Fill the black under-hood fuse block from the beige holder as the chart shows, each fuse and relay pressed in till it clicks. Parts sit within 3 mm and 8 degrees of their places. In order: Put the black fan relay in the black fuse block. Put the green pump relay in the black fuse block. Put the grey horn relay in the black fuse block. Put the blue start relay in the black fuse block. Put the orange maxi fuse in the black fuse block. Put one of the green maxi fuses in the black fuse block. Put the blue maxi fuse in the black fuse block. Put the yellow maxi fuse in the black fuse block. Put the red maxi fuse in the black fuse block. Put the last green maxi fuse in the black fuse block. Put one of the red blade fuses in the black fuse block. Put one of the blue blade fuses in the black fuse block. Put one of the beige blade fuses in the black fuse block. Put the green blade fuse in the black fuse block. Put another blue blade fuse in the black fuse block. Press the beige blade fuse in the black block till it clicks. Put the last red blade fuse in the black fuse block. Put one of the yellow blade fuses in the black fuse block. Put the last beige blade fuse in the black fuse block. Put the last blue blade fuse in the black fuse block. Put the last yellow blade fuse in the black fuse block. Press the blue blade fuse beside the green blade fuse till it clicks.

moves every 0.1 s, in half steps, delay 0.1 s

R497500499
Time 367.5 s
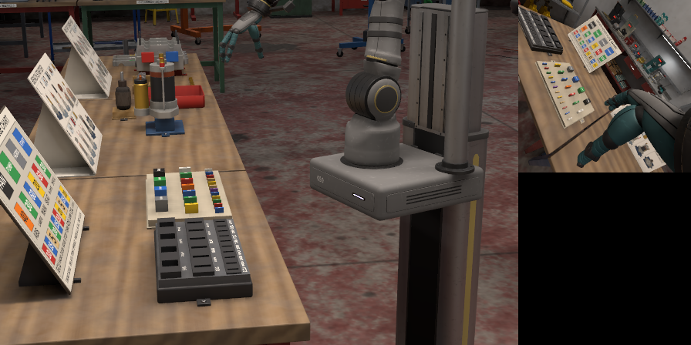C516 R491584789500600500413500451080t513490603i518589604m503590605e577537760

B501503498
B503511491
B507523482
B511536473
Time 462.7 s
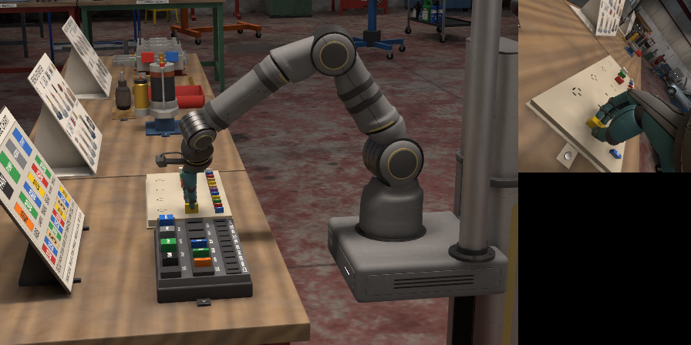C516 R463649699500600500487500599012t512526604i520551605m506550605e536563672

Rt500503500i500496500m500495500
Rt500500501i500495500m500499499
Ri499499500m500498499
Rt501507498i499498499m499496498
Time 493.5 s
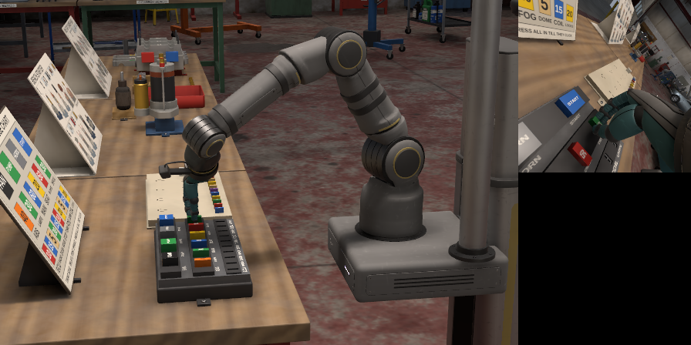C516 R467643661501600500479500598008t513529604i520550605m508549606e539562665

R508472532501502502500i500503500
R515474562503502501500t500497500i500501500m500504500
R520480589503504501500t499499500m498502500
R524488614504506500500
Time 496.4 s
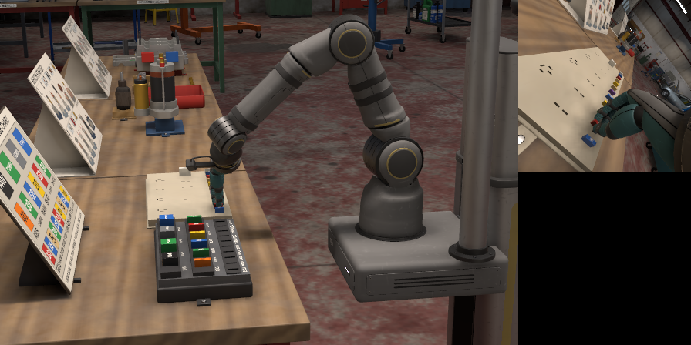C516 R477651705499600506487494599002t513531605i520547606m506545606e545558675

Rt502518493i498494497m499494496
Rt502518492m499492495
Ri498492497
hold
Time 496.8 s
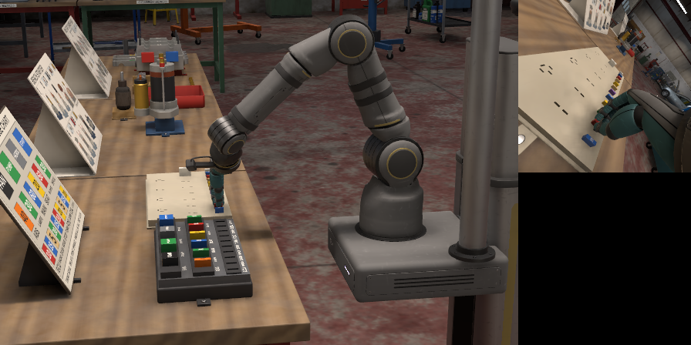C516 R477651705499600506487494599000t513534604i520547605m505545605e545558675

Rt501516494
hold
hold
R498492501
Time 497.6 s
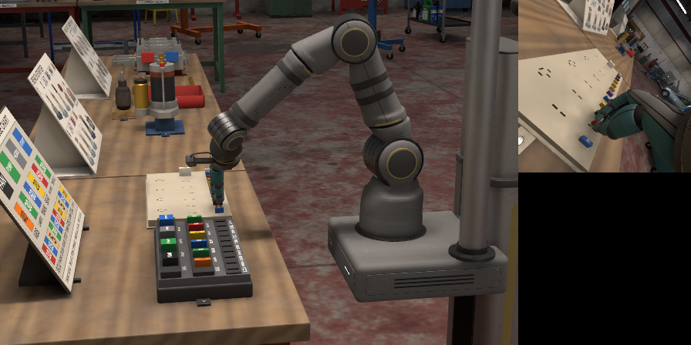C516 R477648705499600506487494599000t513533604i519547605m505545605e547557675

R508436421
R513452391
R514472373
R517486365
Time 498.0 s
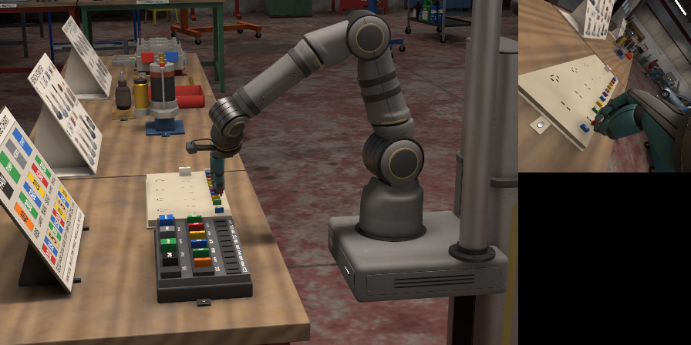C516 R478639693499600506486494599000t513533604i519547605m505545605e553556675

R517494360
R517498360500498500500
R517500360
R517502360
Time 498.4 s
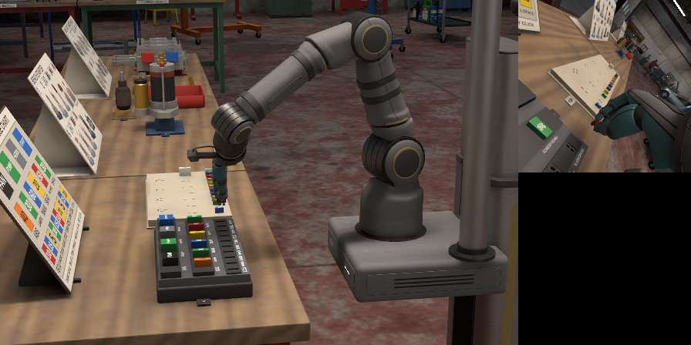C516 R481638672499600506486493599000t513533604i519547605m505545605e552556671

R517500360499498498500t500516493m500492496
R516500358
R517500360
R517500360
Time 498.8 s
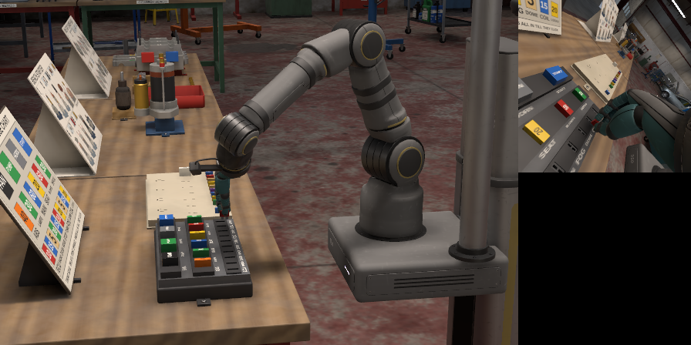C516 R483638651499600507485493599000t512533604i519547605m506545605e548558665

R517500360500498500500
R517500360
R517502360
R518502362497498499500
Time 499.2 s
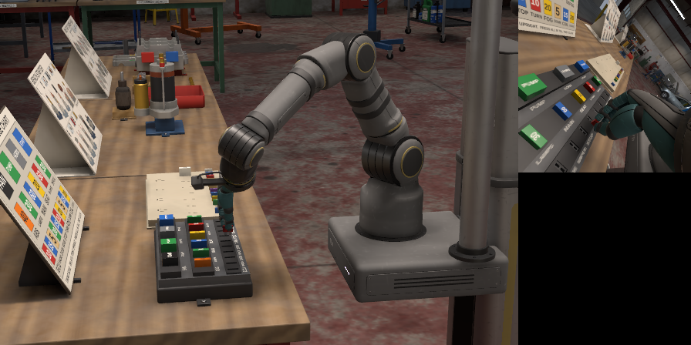C516 R485638629499600507484493599000t512533604i519547605m506545605e543563656

R518504366
R515510383
R511516406
R507524440
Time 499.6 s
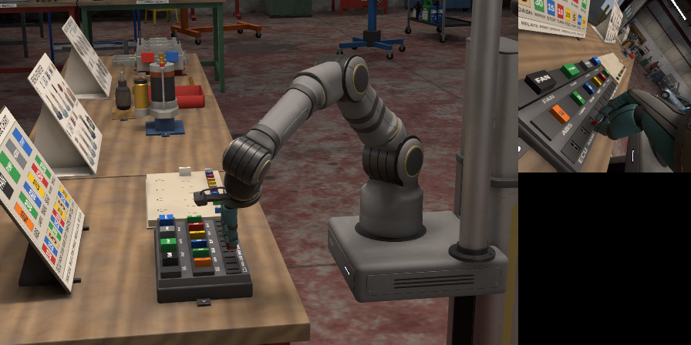C516 R488639609499600506484494598000t512533604i519547605m506545605e538572645

R504528469
R501524488
R499516498
hold
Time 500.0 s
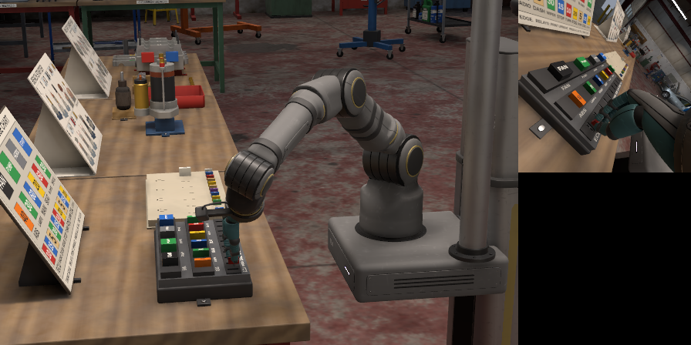C516 R489643603499600506483494598000t512533604i519547605m506545605e537577639

R499502503
hold
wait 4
R498500501504494503500
R500502500506490503500
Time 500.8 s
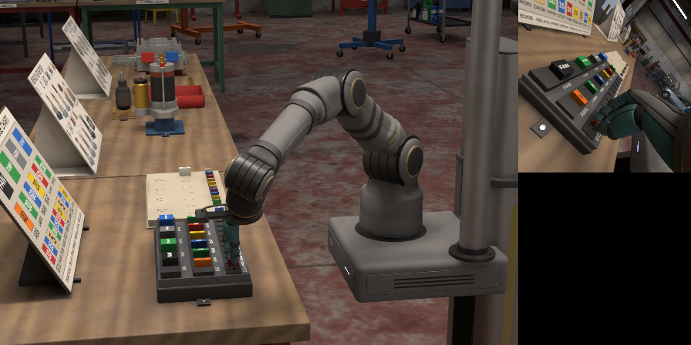C516 R489643603499600506483494598000t512533604i519547605m506545605e537578639

R500504500506490503500
R500506500
R498506501503496501500
hold
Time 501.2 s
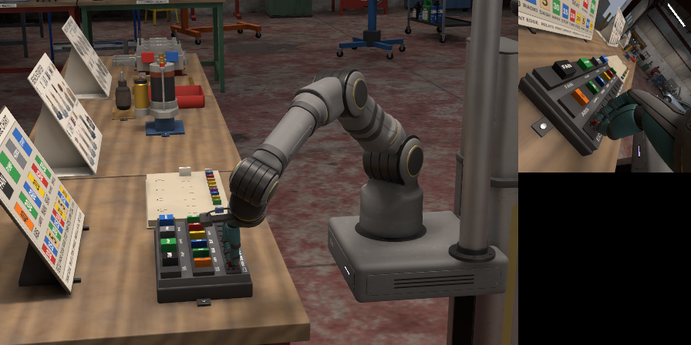C516 R489644603497600509479491597000t512533604i519547605m506545605e537578638

hold
hold
R499504503
R498508501
R498512501
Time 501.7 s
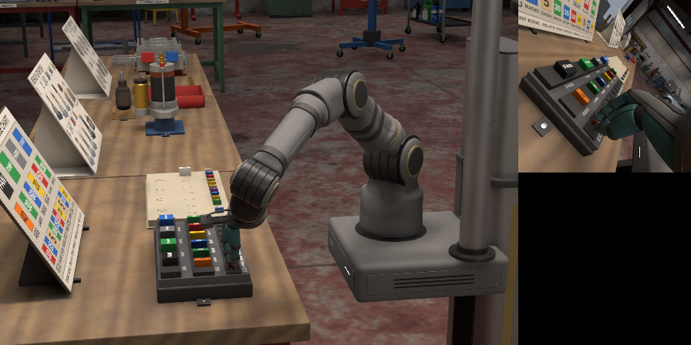C516 R488644603497600509478490597000t512533604i519547605m506545605e537578638

R498514501
R499516503
R499518503
hold
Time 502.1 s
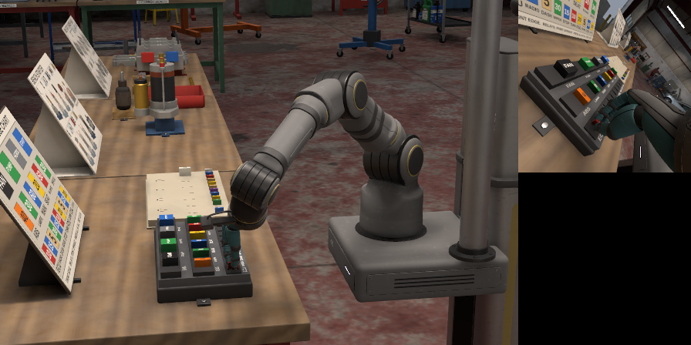C516 R488645603497600509479490597000t512533604i519547605m506545605e537578638

hold
R496506502
R496496502
hold
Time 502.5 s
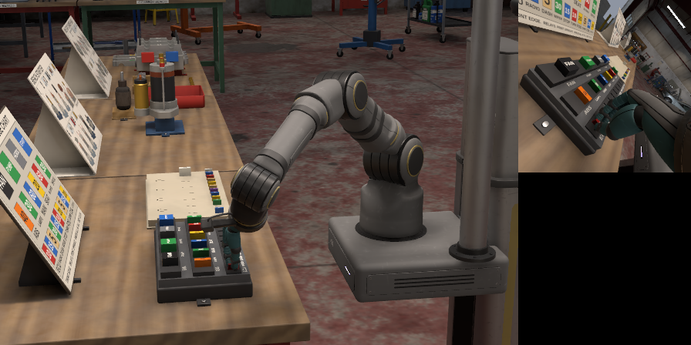C516 R489646603497600509478490597000t512534604i519547605m506546605e537578638

hold
R499496503
hold
hold
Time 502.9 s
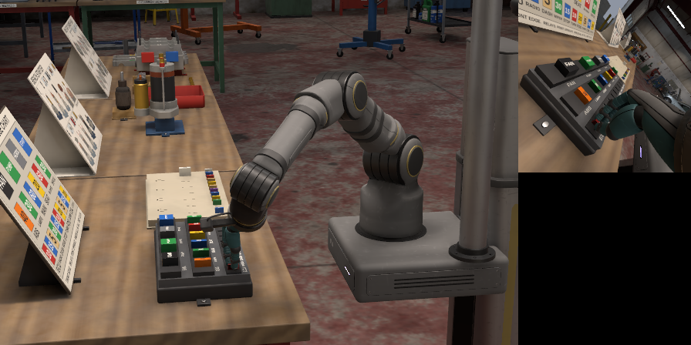C516 R488646603497600509478490597000t512534604i519547605m506546605e537578638

hold
R498498501t500508498i500496499m499495498
Rt500501500i500499500m500499500
Rt500499500i500501500m500501500
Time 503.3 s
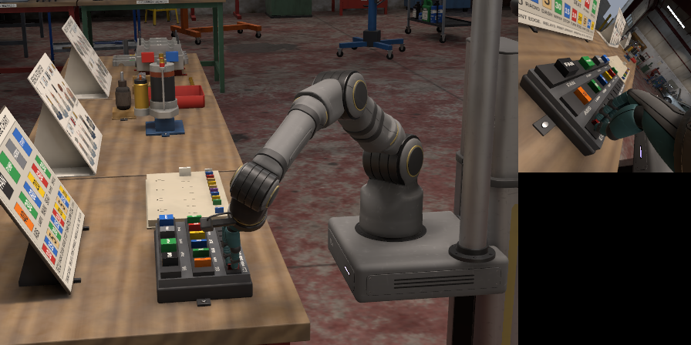C516 R488645603497600509479490597001t512533604i520547605m505546605e537578638

R499498503t500499500i499502500m500502500
R499492503t500499499i500502499m500502499
R500486504t500498500i500503500m500503500
R498478517t500496499i500504500m500504500
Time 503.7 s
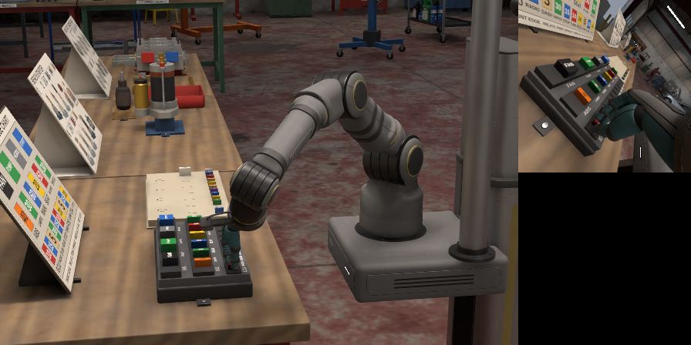C516 R488645603497600509478490597005t512531604i519549605m506548605e537578638

R495474534t500497500i500502500
R492476565499502498500t501497500i500501500m500503500
R489482594e509448561
R485490621499504498500e514442574
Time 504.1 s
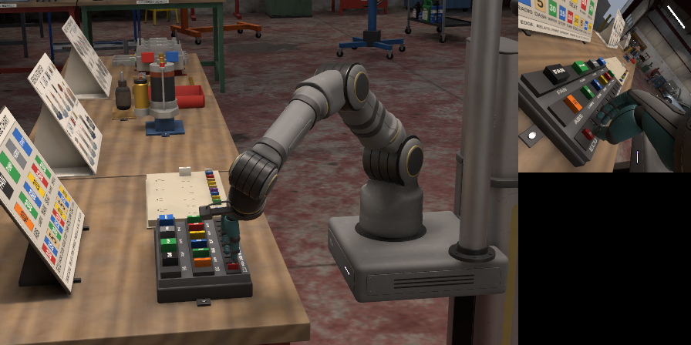C516 R488642608497600509479491597012t512527604i519552605m506552605e538575641

R484494637500504500500i501501500e520440580
R483496649500504500500e528444578
R484498653500504500500t500499500
R483500656499504498500
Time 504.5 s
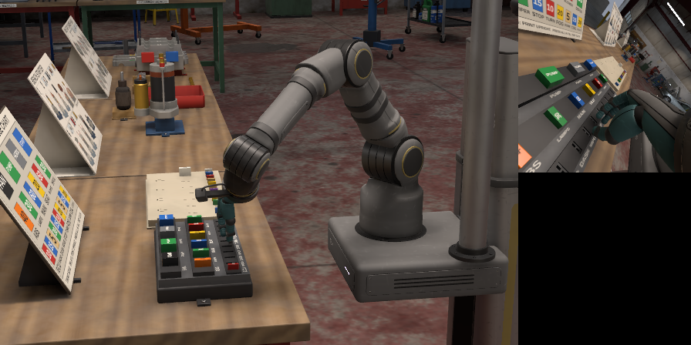C516 R485641629498600509480491598013t513527604i520553605m506553605e541566652

R483500656499504498500
R482498654499504498500
R484498653500504500500
R484498653500504500500
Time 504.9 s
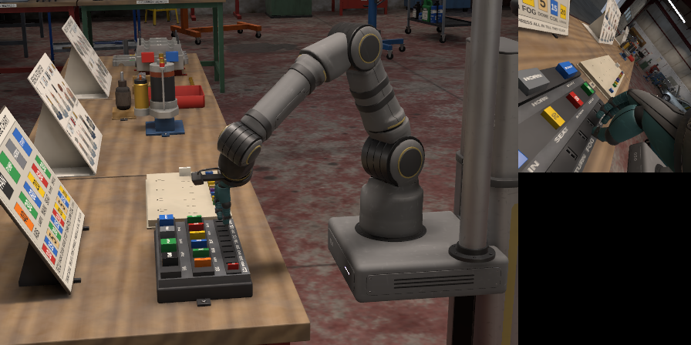C516 R483641652498600508482492598014t512526604i520553605m506553605e546560663

R484500653500504500500
R484500653500504500500
R484502653500504500500
R483510649500504500500
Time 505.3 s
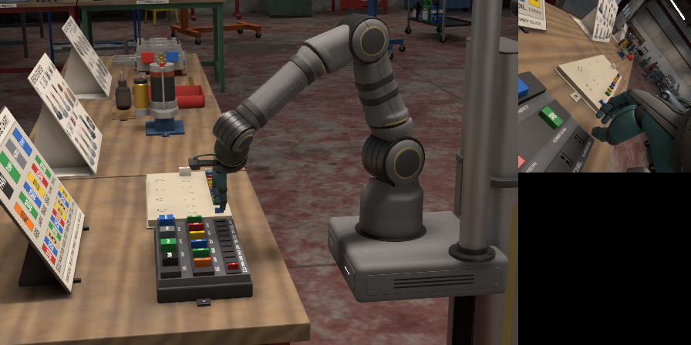C516 R480641675499600507484492598014t512526604i520553605m506553605e551557670

R484522637
R488538606500504500500
R493550572
R496550540500502500500
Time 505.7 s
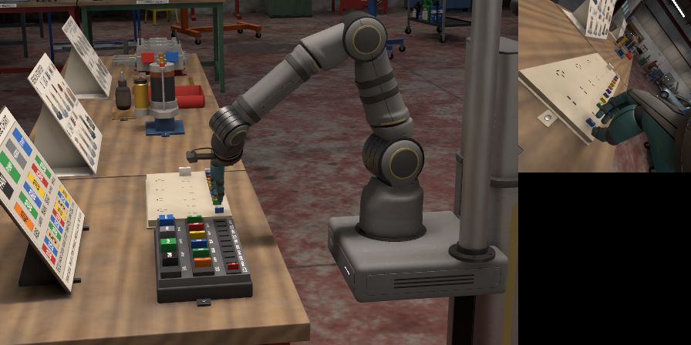C516 R478644695499600507486493599014t512526604i520553605m506553605e551556674

R497544520
R497530508
R499520503
hold
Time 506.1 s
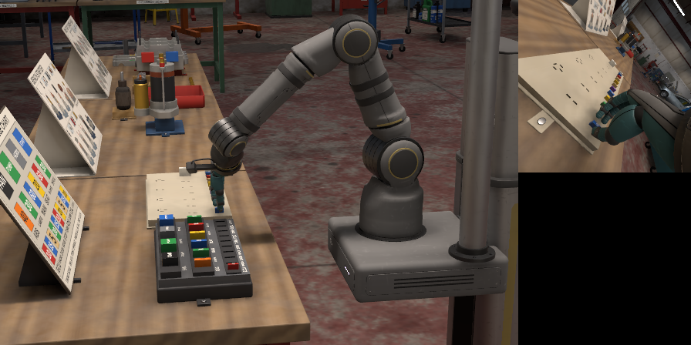C516 R478651698499600507487493599014t512526604i520553605m506553605e547558674

hold
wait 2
Rt500502500i500498500m500497500
Rt500504500i500496500m500495500
Ri500496500m500495500
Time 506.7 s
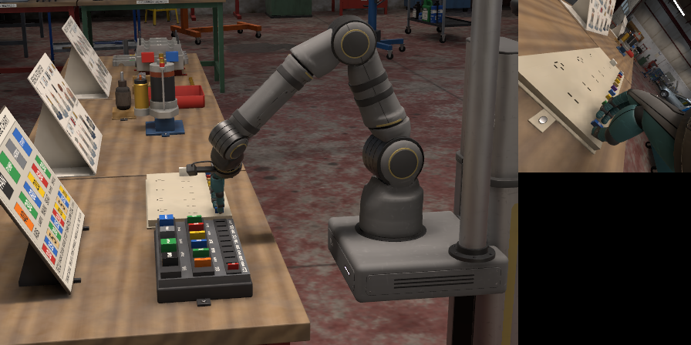C516 R478652698499600507487493599013t512526604i520552605m506552605e546558673

Rt500504500i500495500m500494500
Rt500504500i500495500m500494500
Ri500495500m500494500
Rt500499500m500499499
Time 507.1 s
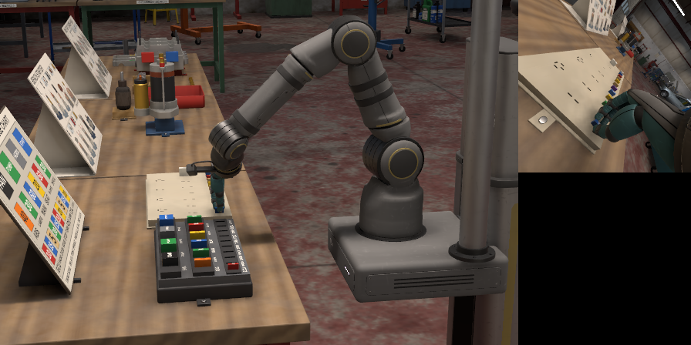C516 R478652698499600507487493599003t513530604i521547605m506546606e546558673

Rt501506498i499497499m499497498
Rt502514495i498495497m499494496
Rt502519493i498494497m499492496
hold
